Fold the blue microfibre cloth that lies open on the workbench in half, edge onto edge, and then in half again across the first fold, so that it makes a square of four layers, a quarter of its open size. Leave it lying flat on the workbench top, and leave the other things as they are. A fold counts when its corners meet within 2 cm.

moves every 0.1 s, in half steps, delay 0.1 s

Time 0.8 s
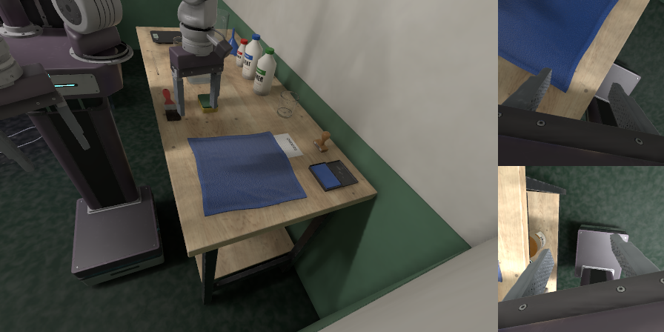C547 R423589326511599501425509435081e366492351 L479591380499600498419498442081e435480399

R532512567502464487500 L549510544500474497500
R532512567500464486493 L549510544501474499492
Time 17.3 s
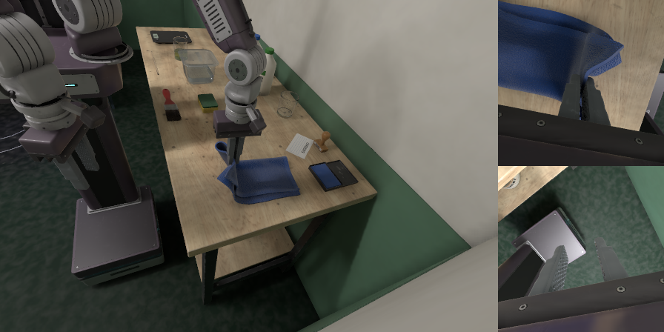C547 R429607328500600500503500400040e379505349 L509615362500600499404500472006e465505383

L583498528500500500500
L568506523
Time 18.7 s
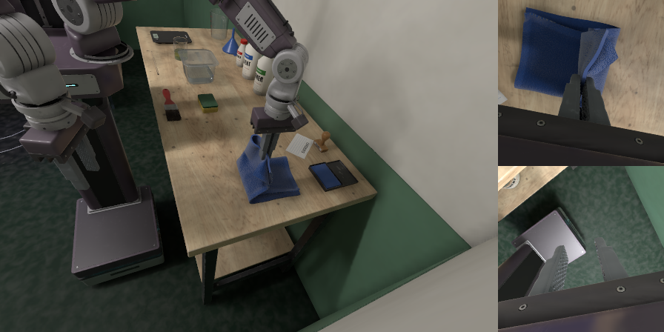C547 R429607328500600500503500400040e379505349 L529615368500600500404500472006e474518386

hold
hold
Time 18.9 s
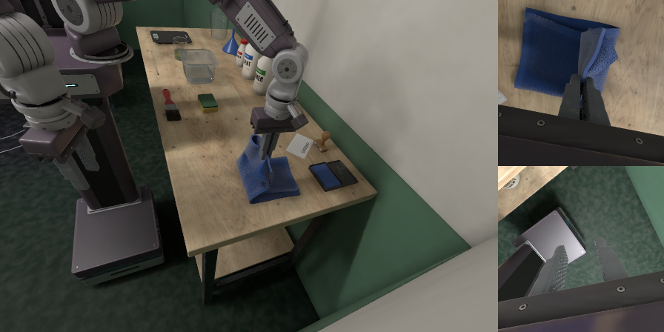C547 R429607328500600500503500400040e379505349 L529615368500600500404500472006e474518386

L503500503
L525510509499500496500
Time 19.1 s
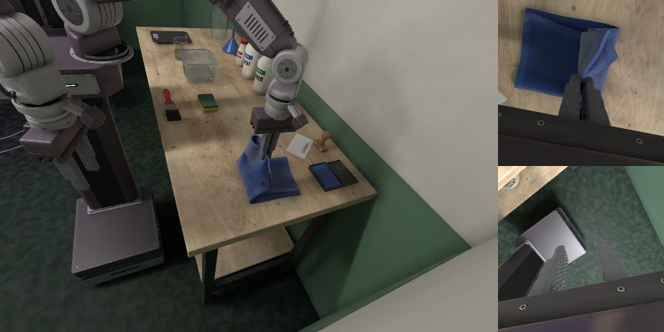C547 R429607328500600500503500400040e379505349 L529615368500600500404500472006e474518386

L549522516497500491500
L565540520496500487500
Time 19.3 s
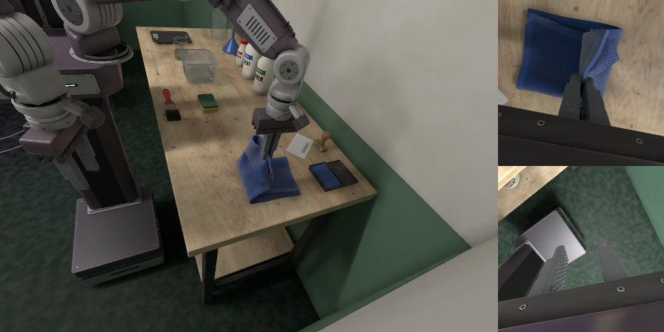C547 R429607328500600500503500400040e379505349 L530615368501600500404501472006e475520387

L569554522494500486500
L558558519497500486500
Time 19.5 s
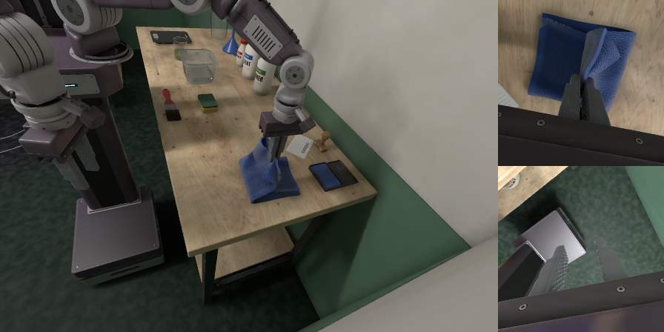C547 R429607328500600500503500400040e379505349 L536618370504600499404503472006e478527388

L541554513497500486500
L525546506497500489500
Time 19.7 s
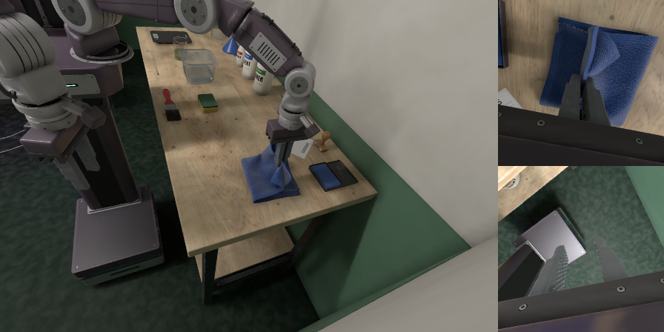C547 R429607328500600500503500400040e379505349 L545626372509600497404508472006e481535390

L516534504499500493500
L506518503500500494500
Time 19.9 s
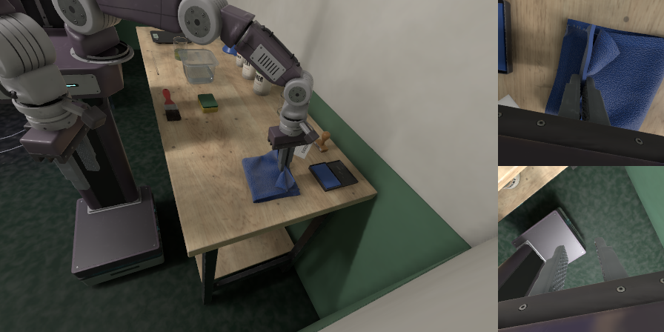C547 R429607328500600500503500400040e379505349 L548632373513599496405511472006e481540390

hold
hold
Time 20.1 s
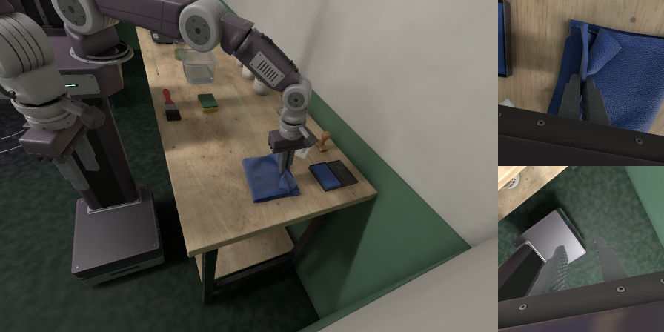C547 R429607328500600500503500400040e379505349 L549634373514599496405512472006e482542390

hold
hold
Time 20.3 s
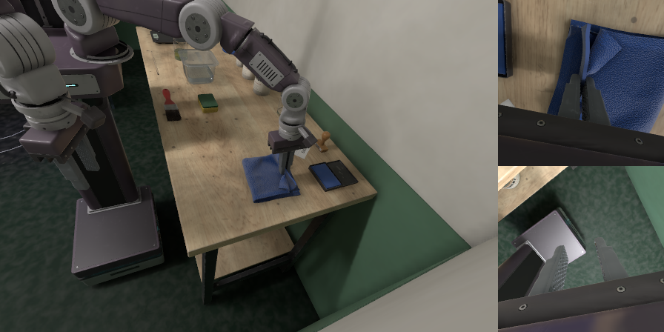C547 R429607328500600500503500400040e379505349 L549634373515599496405513472006e482541390

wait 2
L501498499500500497500
L506498497499500496518
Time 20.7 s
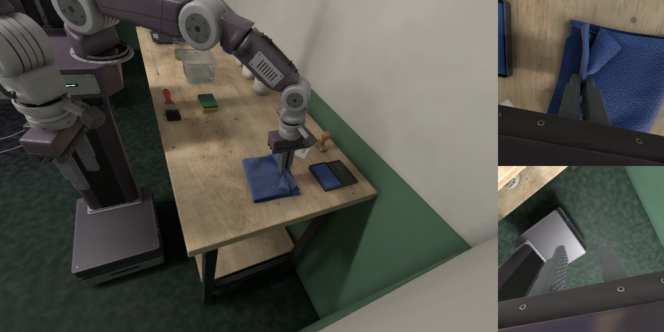C547 R429607328500600500503500400040e379505349 L549634373515599496405513472006e482541390

L504496499499500496500
L499494501499500496534
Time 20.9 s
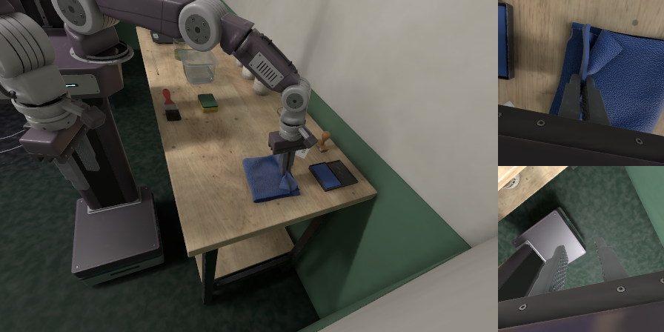C547 R429607328500600500503500400040e379505349 L550635373516599496405514472006e482542390

L496490501
L496484501500500500500
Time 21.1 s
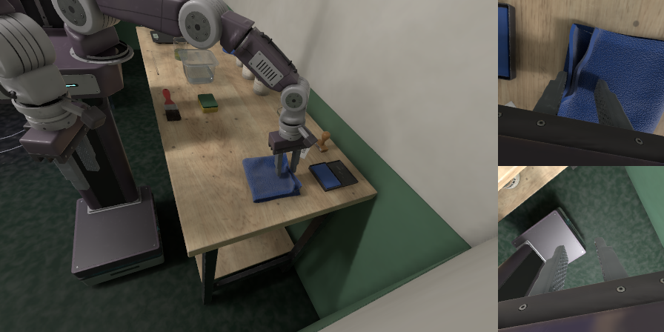C547 R429607328500600500503500400040e379505349 L550634373517598496405515472040e482541390

L497474503
L496466507500500503500
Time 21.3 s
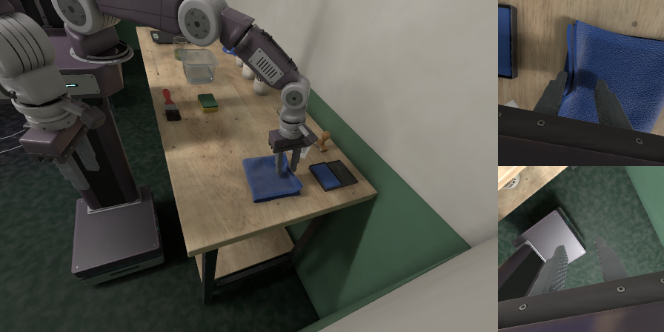C547 R429607328500600500503500400040e379505349 L550633373517598496405515472040e481539390

L491458523501500504500
L487458538503500506500
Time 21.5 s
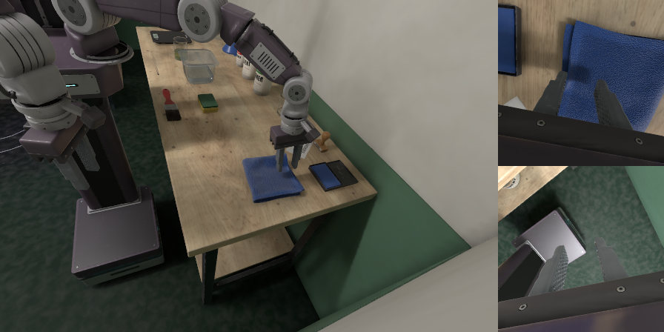C547 R429607328500600500503500400040e379505349 L550630373516599496405514472040e481538391

L483486556503500506500
L480520565503500506500
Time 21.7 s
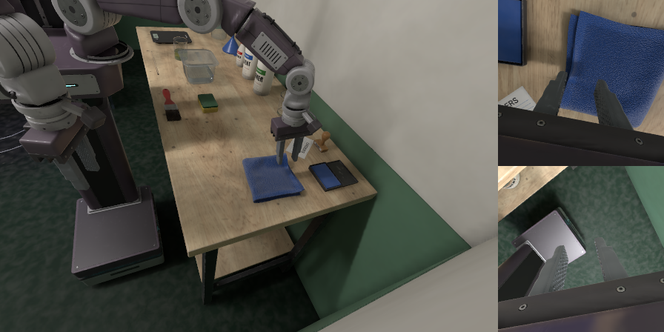C547 R429607328500600500503500400040e379505349 L549625377515599497405513472040e481534393

L484546552503498506500
L490556530501498507500
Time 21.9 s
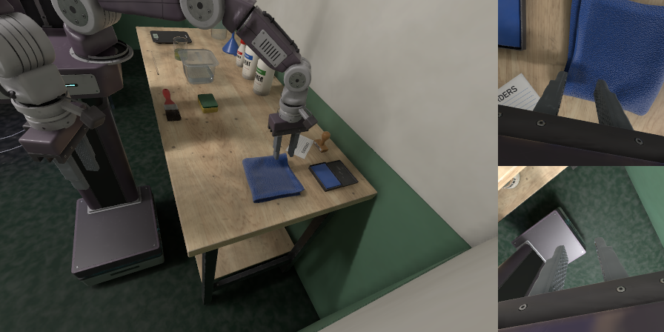C547 R429607328500600500503500400040e379505349 L547627384513599497405511472040e481533396

L494550511503500506500
L496538504
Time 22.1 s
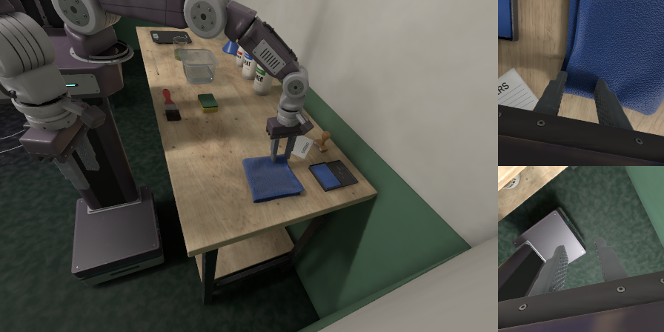C547 R429607328500600500503500400040e379505349 L546635388509600498404508472040e483538397

L496518501
L496498501500500500500
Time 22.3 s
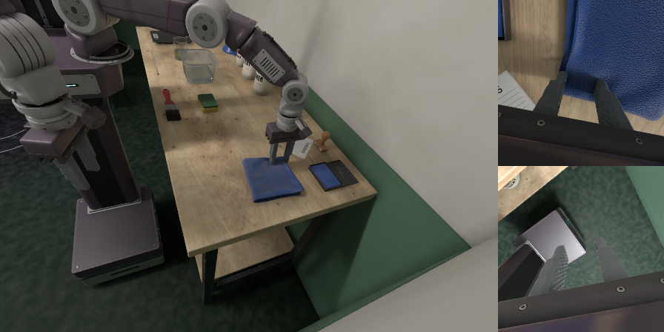C547 R429607328500600500503500400040e379505349 L546639388508600499404508472040e483542397

L499476504499496499500
L501458507497490497507
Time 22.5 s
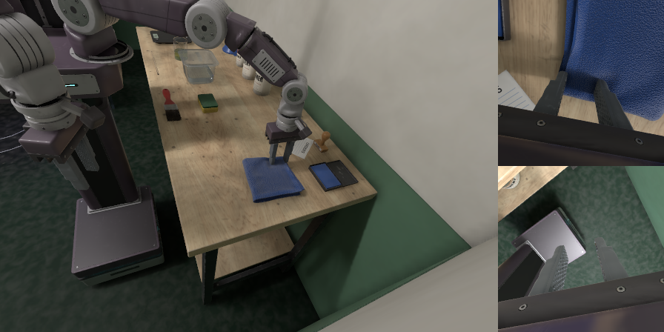C547 R429607328500600500503500400040e379505349 L546638388508600499404508472040e483543397

L507450513496480493500
L511452517494470489506
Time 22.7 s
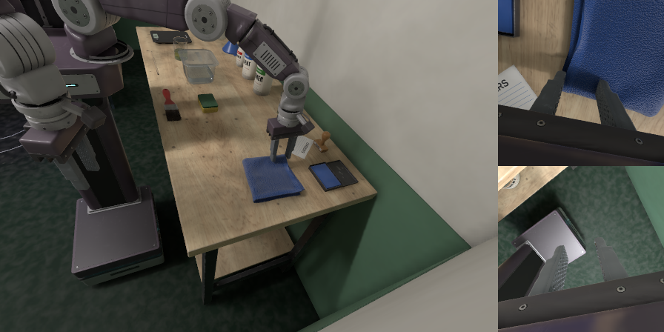C547 R429607328500600500503500400040e379505349 L547633389510599498406509467047e483539398

L517458523493464487500
L521464527490464487503
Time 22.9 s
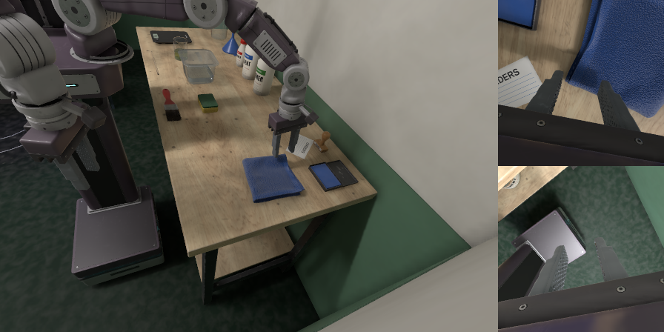C547 R429607328500600500503500400040e379505349 L549628390515599498411512456051e482533399

L527470533490464487500
L529476536490464487503
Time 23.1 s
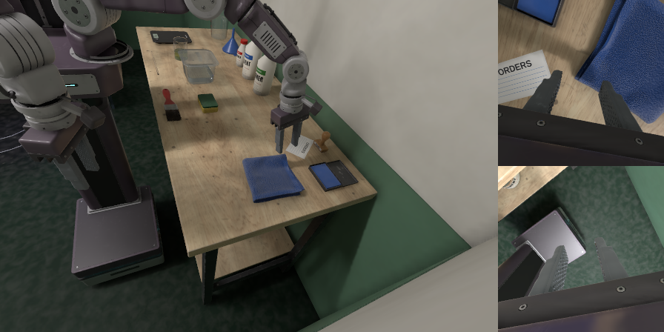C547 R429607328500600500503500400040e379505349 L552625393520598496419514444054e481530401

L531484534490464487500
L531488534490466487503
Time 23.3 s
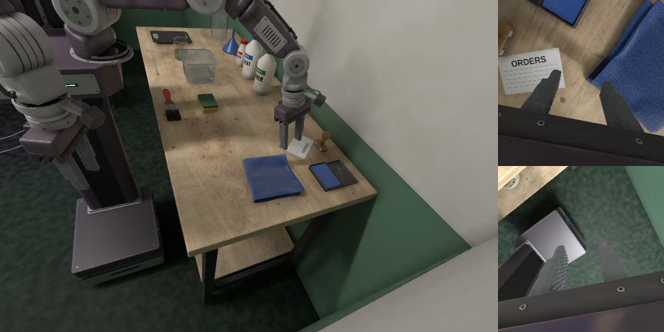C547 R429607328500600500503500400040e379505349 L554623396523597496425515435057e481528403

L531492537490466487500
L532494538489466486500
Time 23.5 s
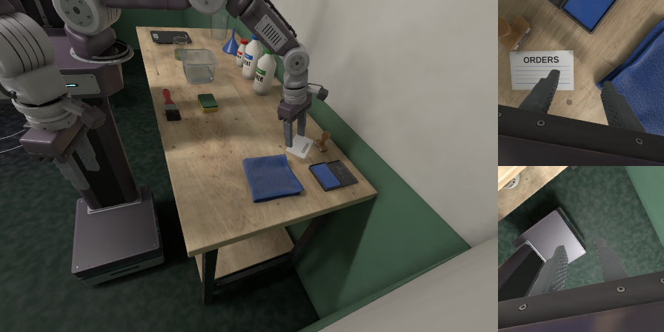C547 R429607328500600500503500400040e379505349 L558622400528596496435516426060e481528405

L531500537489466486500
L531504537487466487500
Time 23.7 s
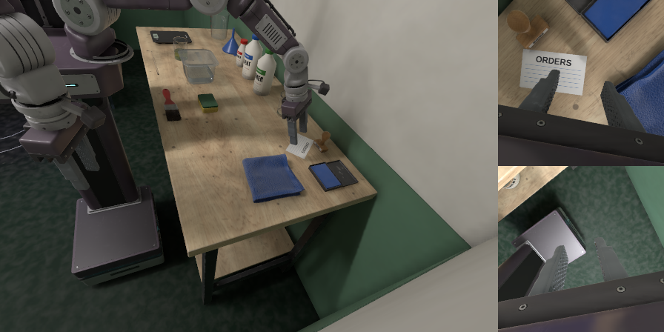C547 R429607328500600500503500400040e379505349 L563622405535594496448515416060e482529407

L532508536486466486500
L532510536486466486500
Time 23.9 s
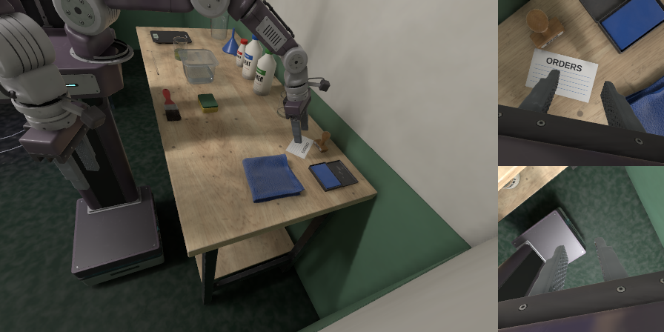C547 R429607328500600500503500400040e379505349 L566623409539592496460513409060e482531409

L528516534486466486500
L525522531486466486500
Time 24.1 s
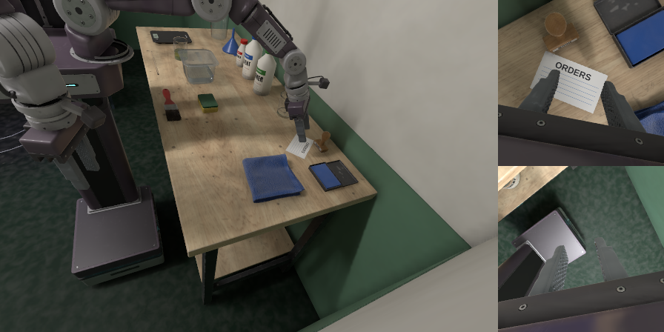C547 R429607328500600500503500400040e379505349 L569624411543590496469510405060e483533411

L520528523485468487500
L514530517485474487500
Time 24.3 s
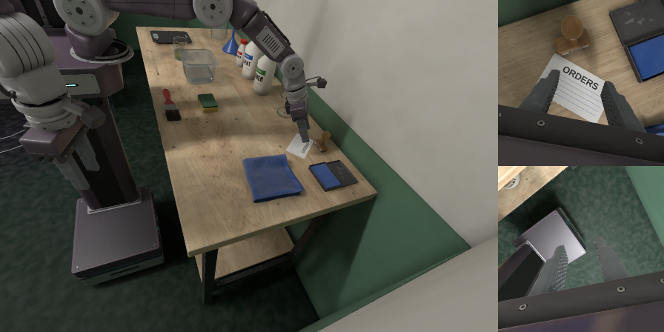C547 R429607328500600500503500400040e379505349 L573628415549587497485505401060e483536413

L504520510492484491500
hold
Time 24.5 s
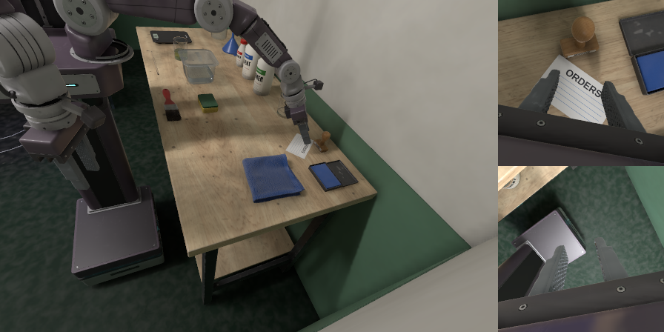C547 R429607328500600500503500400040e379505349 L574630416552586497492501400060e483539414

hold
hold
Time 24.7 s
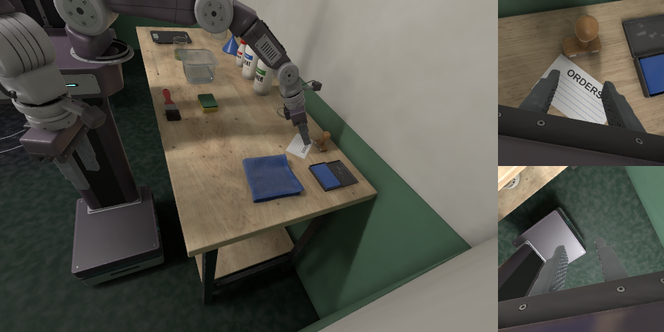C547 R429607328500600500503500400040e379505349 L574632417553585498495500400060e484540414

L497498500
hold
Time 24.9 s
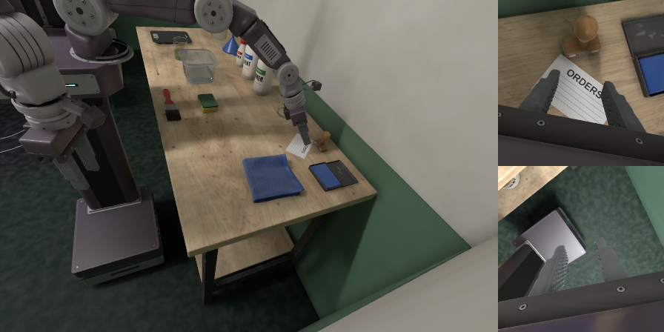C547 R429607328500600500503500400040e379505349 L574631417553585498495500400060e484540414

L497506500
L499522499
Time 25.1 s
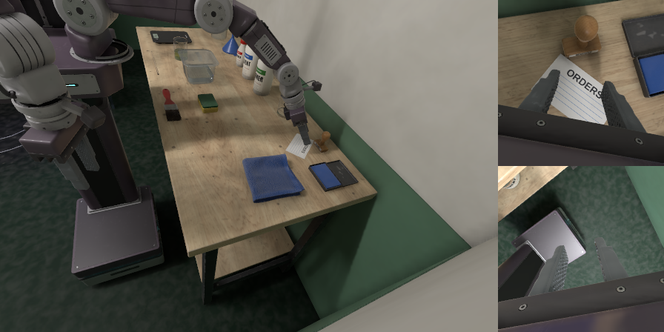C547 R429607328500600500503500400040e379505349 L574632417553585498495500400060e484540414

L500532500
L500534500
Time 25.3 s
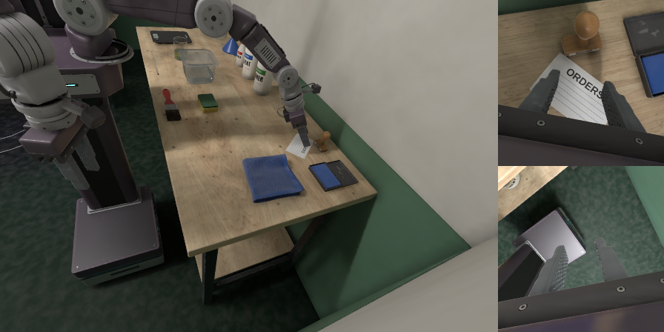C547 R429607328500600500503500400040e379505349 L574635417553585498495500400060e484542414

L497528500
L496522499499500499500
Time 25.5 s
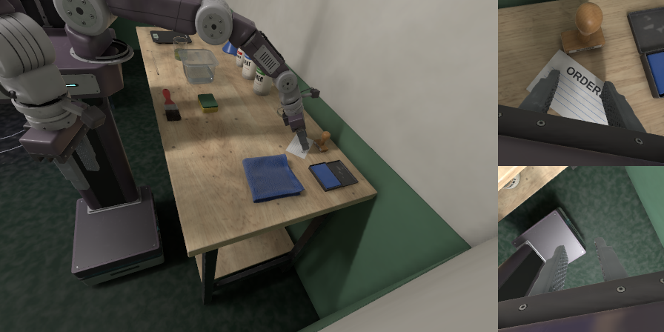C547 R429607328500600500503500400040e379505349 L575638417553585498495500400060e484547414

L494514500499496499500
L491506503500492500500
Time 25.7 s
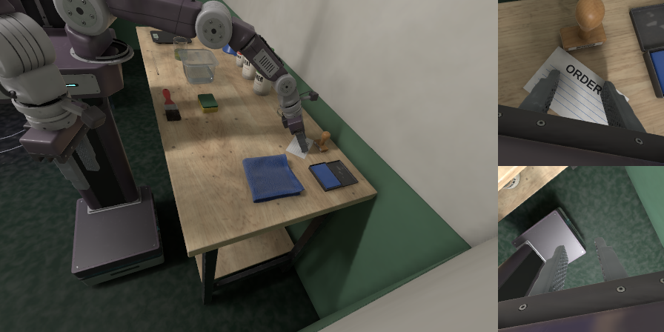C547 R429607328500600500503500400040e379505349 L575640416553584497495500400060e484549414

L487508504500484503500
L482508504500474503500
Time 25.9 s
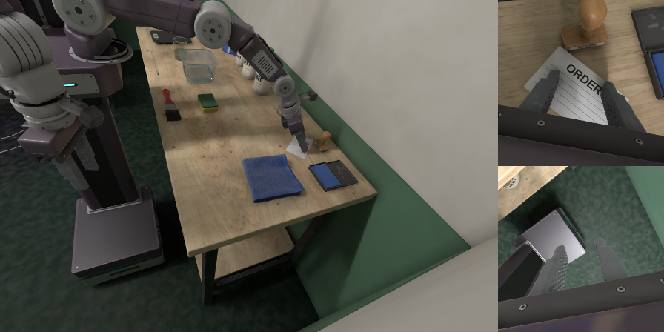C547 R429607328500600500503500400040e379505349 L575640417554584500499500400060e484549413

L477508503499466501500
L473508501499462501500
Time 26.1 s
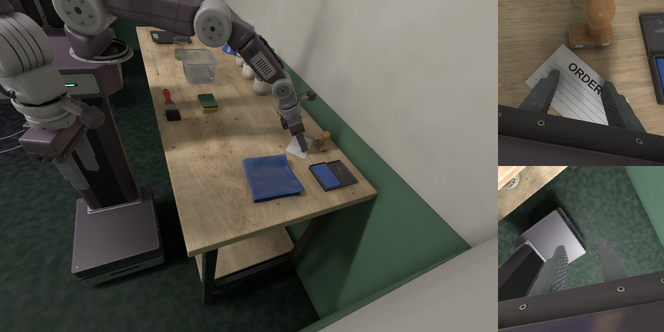C547 R429607328500600500503500400040e379505349 L573640417554584505510500400060e484547412

L472508503500460503500
L472508503500460503500
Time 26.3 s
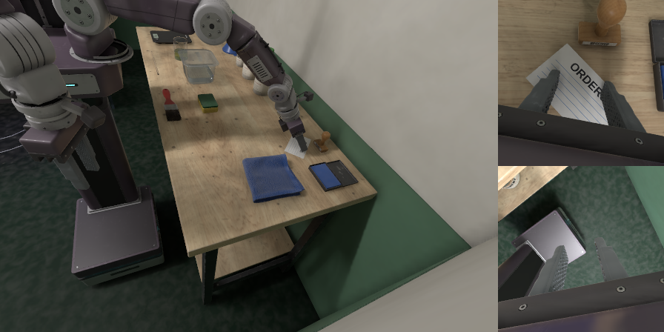C547 R429607328500600500503500400040e379505349 L572640417553584512523500403060e484545409

L470508504499460501500
L470508504499460501500
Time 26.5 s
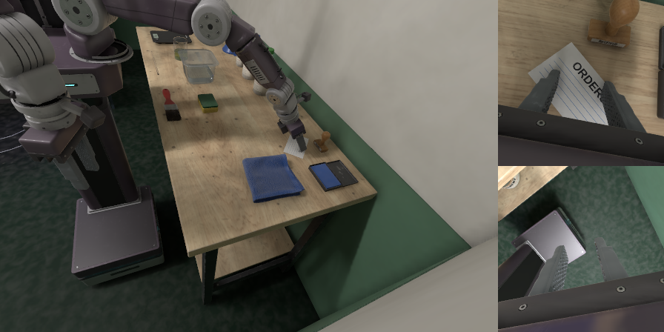C547 R429607328500600500503500400040e379505349 L570640418551584520536500407060e484545407

L470508504497460503500
L470508504497460503500
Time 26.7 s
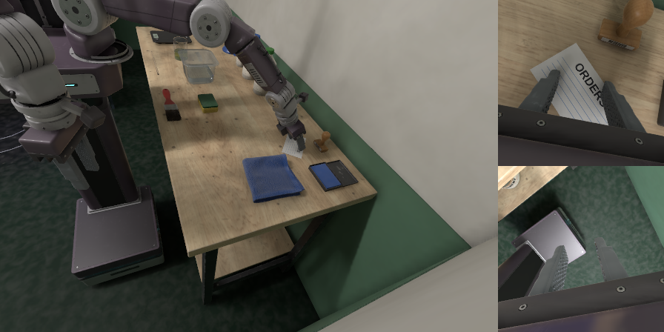C547 R429607328500600500503500400040e379505349 L568640418549584525546500411060e484545404

L472508503499462501500
L475508503499466501500
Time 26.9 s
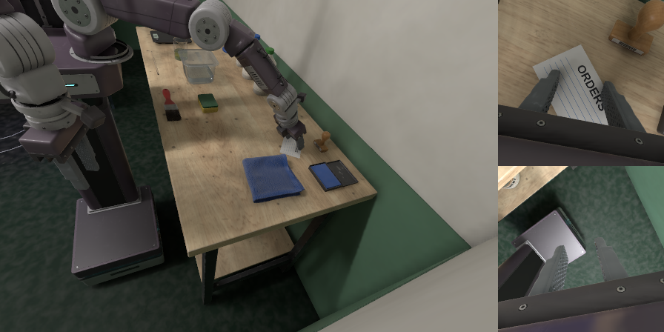C547 R429607328500600500503500400040e379505349 L566640418543584532560500420059e484546402

L477508503497472503500
L482508501497480503500
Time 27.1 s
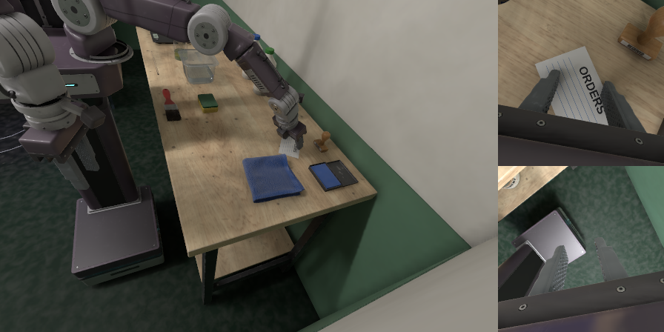C547 R429607328500600500503500400040e379505349 L564640419539584537569500427059e484548400

L486508503499488501500
hold
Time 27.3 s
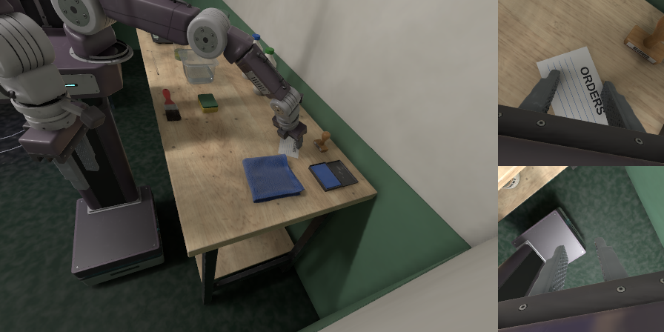C547 R429607328500600500503500400040e379505349 L563640419537584539573500432060e484549399

hold
hold
L490496501
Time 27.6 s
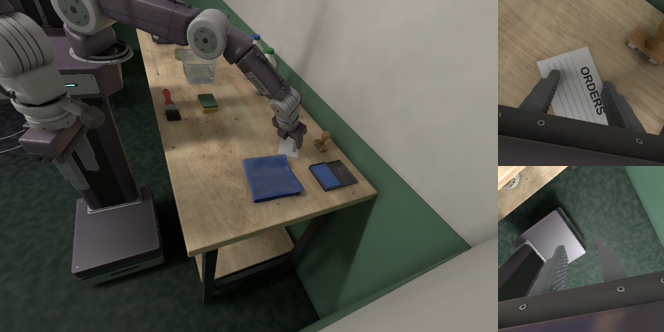C547 R429607328500600500503500400040e379505349 L563640419537584540574500432060e484550399

L492484500499502501515
L497478500497514503500
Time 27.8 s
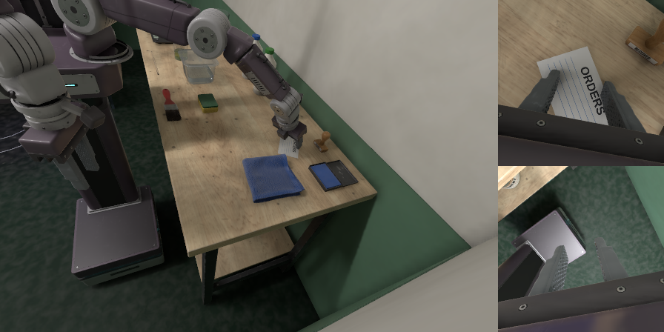C547 R429607328500600500503500400040e379505349 L562640419536584539574500432060e484549399

L500480500497528503528
L497486500496536504500
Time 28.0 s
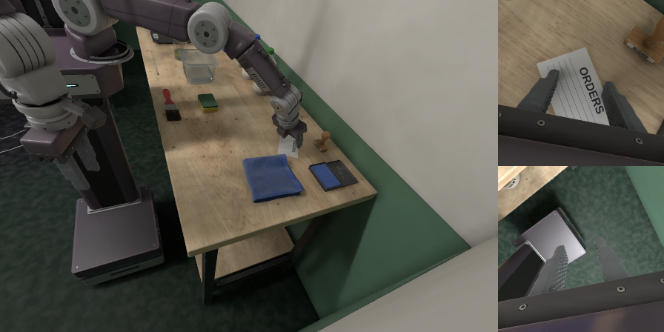C547 R429607328500600500503500400040e379505349 L563638419537585537571500429075e484545400

L499490499496538504512
L500494497496538504500
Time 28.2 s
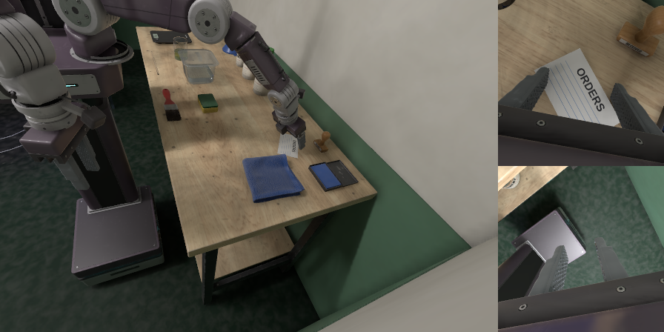C547 R429607328500600500503500400040e379505349 L563637419540586533564500423088e483540402

L499498499497538506500
L500498497497538506500
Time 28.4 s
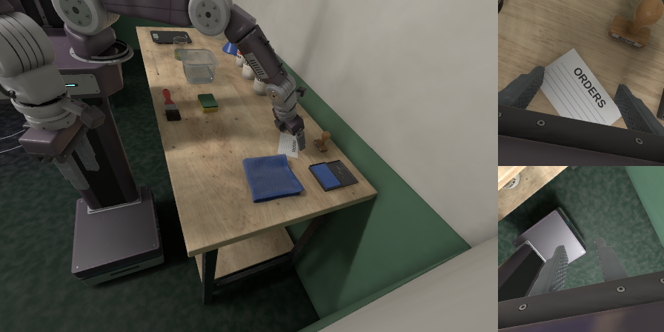C547 R429607328500600500503500400040e379505349 L563637418543587524549500413100e483538404

L500498497499538504500
L499500499499538504500
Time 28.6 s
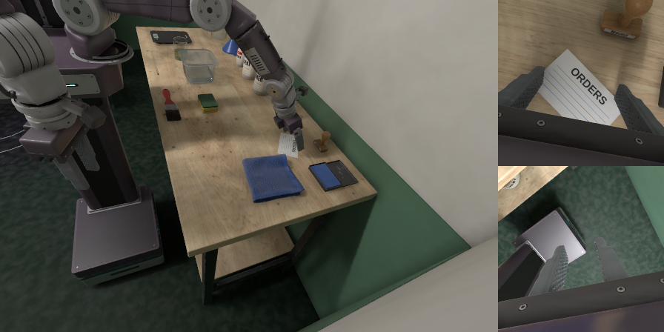C547 R429607328500600500503500400040e379505349 L563637418544588519540500408100e483536407

L497504497499538504500
L499508496500540506500
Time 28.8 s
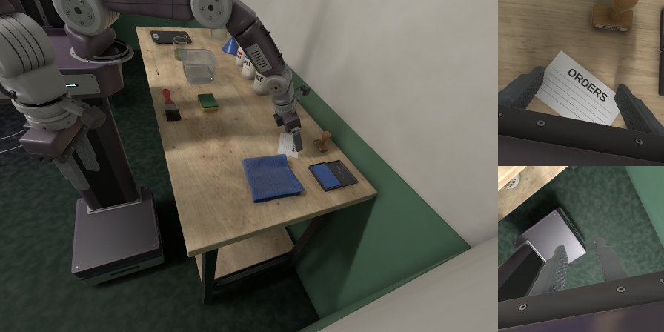C547 R429607328500600500503500400040e379505349 L564637417545589511523500403100e483536409

L499510496500538506500
L497514497499524504500
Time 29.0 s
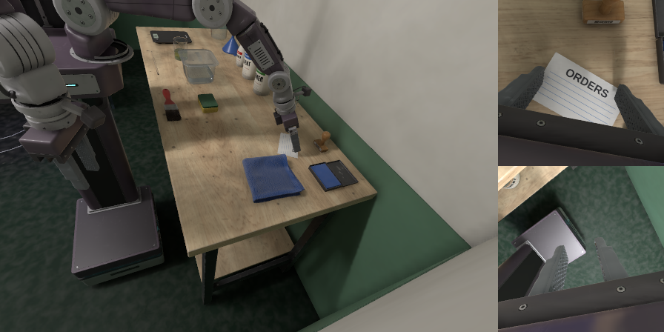C547 R429607328500600500503500400040e379505349 L564638417544590505509500400100e483537412

L497514497
L497510500
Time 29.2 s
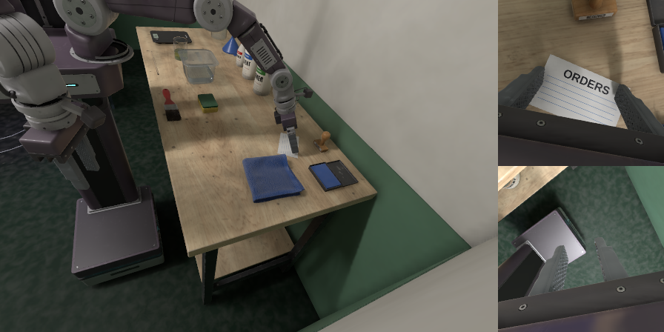C547 R429607328500600500503500400040e379505349 L564639417542591500500500400100e483539413

L497504500501498499500
L496502501500492500500
